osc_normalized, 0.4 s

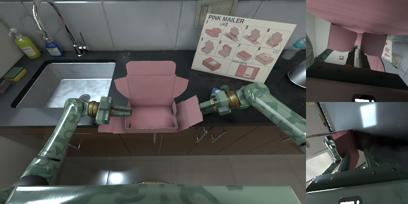R 426 -203 920, -1 84 -54, 1 -54 -84, 40. L 415 110 925, 2 -98 -20, 100 2 4, 14. Base. Head 0 54. Camera 125 0 1405, 58 0 -81, 0 -100 0

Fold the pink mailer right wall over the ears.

[0.000, 0.000, 0.000, 0.000, 0.000, 0.000, 0.28, -0.004, 0.002, -0.041, 0.002, 0.076, 0.005, 0.75, 0.000, 0.000, 0.000, 0.000, 0.000]
